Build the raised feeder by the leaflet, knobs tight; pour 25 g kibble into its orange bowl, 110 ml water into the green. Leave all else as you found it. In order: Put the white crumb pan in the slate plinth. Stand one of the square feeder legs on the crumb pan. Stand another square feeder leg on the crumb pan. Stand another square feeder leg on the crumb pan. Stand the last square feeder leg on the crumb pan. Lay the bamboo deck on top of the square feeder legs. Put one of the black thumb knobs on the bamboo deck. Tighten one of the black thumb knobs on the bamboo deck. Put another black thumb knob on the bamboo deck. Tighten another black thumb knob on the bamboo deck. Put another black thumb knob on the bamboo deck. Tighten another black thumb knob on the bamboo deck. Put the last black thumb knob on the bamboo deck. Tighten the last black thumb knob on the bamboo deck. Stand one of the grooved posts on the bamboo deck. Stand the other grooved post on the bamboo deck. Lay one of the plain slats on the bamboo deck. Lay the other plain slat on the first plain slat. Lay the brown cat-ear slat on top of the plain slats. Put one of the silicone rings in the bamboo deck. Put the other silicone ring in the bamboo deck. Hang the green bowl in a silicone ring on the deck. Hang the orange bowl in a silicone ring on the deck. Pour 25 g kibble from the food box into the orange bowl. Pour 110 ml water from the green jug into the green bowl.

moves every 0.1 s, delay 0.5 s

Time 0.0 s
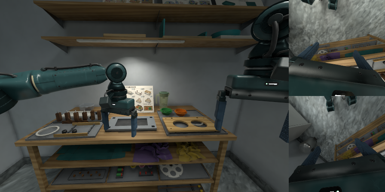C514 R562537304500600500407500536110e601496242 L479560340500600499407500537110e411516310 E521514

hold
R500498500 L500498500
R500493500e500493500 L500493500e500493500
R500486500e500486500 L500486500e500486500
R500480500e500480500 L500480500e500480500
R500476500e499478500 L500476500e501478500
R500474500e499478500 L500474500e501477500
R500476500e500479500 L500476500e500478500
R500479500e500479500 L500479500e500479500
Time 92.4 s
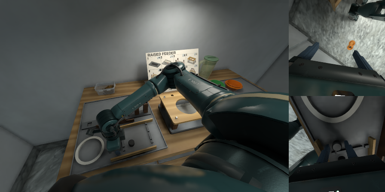C542 R470633303499600499477500597046e532556341 L388570217500600500569500428110e395548150 E466542

hold
hold
hold
R500485501
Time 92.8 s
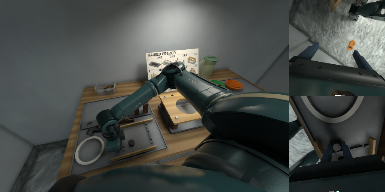C542 R470633303499600499477500597029e533556341 L388570217500600500569500428110e395548150 E466542

R502471503500499500500
R509469511500493500500
R518476519500486499500
R524483526500483499500
R526487528500481500500
R526489529500481500500
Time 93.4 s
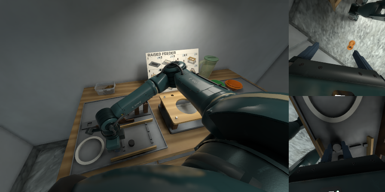C542 R471627304499600499476500597029e534553341 L388570217500600500569500428110e395548150 E466542

R526489529500481499500
R526489529500481499500
R527489528500480500500e534490495
R526489529500480500500e534488493
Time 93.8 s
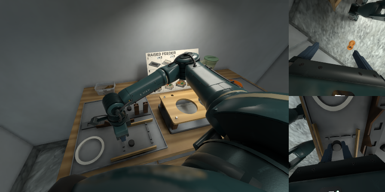C542 R480619314499600500454500589029e547547343 L388570217500600500569500428110e395548150 E466542

R526489528500481499500
R526489529500481499500
R526489529500481500500
R526489529500480500500
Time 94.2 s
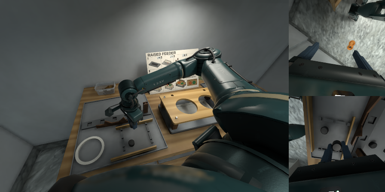C542 R491614326500600500431500573029e563542342 L388570217500600500569500428110e395548150 E466542

R526489529500480500500
R525489529500481500500
R526489529500481499500
R526489528500480499500
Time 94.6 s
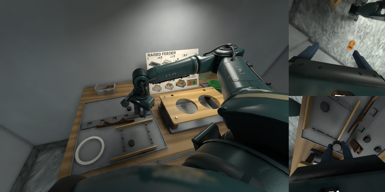C542 R502609338500600500414500551029e576540338 L388570217500600500569500428110e395548150 E466542

R525489528500480500500
R526489529500481500500
R526490529500481500500
R525490528500481500500
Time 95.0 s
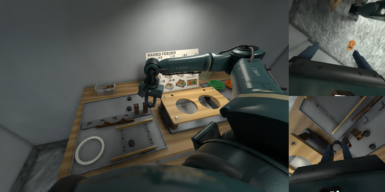C542 R513605351500600500403500524029e585539333 L388570217500600500569500428110e395548150 E466542

R524492526501482500500
R516503517501488499500
R508513508500494499500
R502512503e498499501
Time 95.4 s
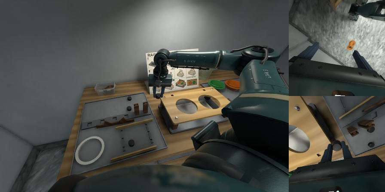C542 R524600363500600499400500496029e591539329 L388570217500600500569500428110e395548150 E466542

hold
hold
hold
R500501499
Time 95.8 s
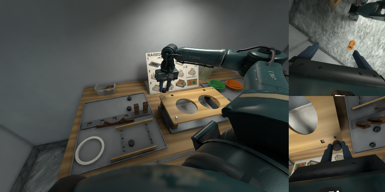C542 R531601370500600500403500477029e593540328 L388570217500600500569500428110e395548150 E466542

R500502498
R501503496
R501503496
R501503496
R501503496
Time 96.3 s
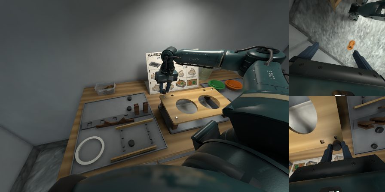C542 R531602371501600500403501477029e593539328 L388570217500600500569500428110e395548150 E466542

R501503495501500501500
R501503495
R501504496
R501505497
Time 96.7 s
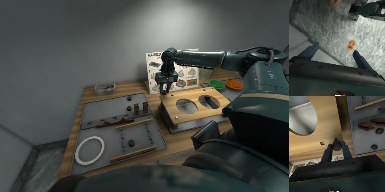C542 R532603369501600500403501477029e594540328 L388570217500600500569500428110e395548150 E466542

R501505498
R500505499
R500505500
R500505500
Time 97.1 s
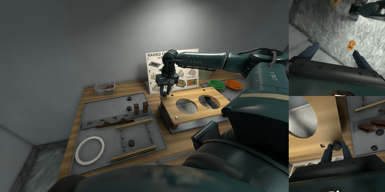C542 R532604367500600501403500477029e595540327 L388570217500600500569500428110e395548150 E466542

R500505500
R500500500
hold
hold
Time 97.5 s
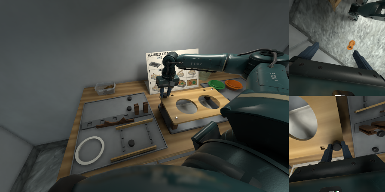C542 R532607367500600501403500477029e595541327 L388570217500600500569500428110e395548150 E466542

hold
hold
hold
R500500500500522500500
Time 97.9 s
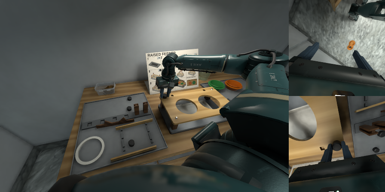C542 R532607367500600501403500477029e595541326 L388570217500600500569500428110e395548150 E466542

R500500500500544500500
R500500500500553500500
R500500500500554500500
R500500500500554500500
R500500500500554500500e500499499
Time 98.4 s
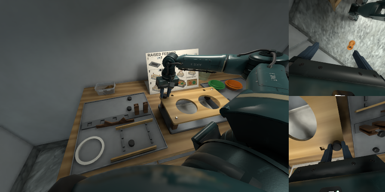C542 R532607367500600501401500489029e595541326 L388570217500600500569500428110e395548150 E466542

R500501500501554500500
R500501500501554500500
R500501500500554500500
R500501500500555500500e500498500 Le500500499
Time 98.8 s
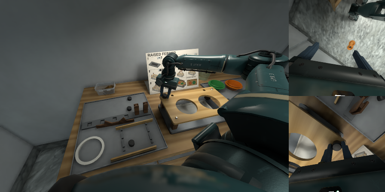C542 R532607367500600500422500563029e595542327 L388570217500600500569500428110e395548150 E466542

R500501500501554500500
R500501500501554500500
R500501501500554500500
R500501501500555500500
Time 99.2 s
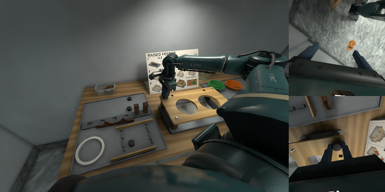C542 R532607367500600500490500600029e595542327 L388570217500600500569500428110e395548150 E466542

R500501500501554500500
R500501500501553499500e500497500 Le500500499
R500501501500554499500
R500501501500554500500
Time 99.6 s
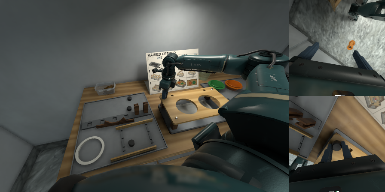C542 R532607367500600500564500577029e595541327 L388570217500600500569500428110e395547150 E466542

R500502500501554500500
R500502500501554499500
R500502500500554499500
R500502500500554500500
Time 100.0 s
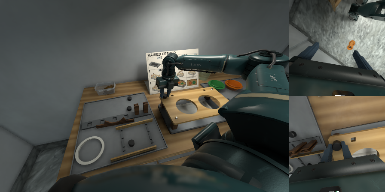C542 R532607367500600500600500507029e595541327 L388570217500600500569500428110e395547150 E466542

R500502500500555500500e500498499
R500502500500554500500 Le500501500
R500502500500554500500
R500502500500550500500
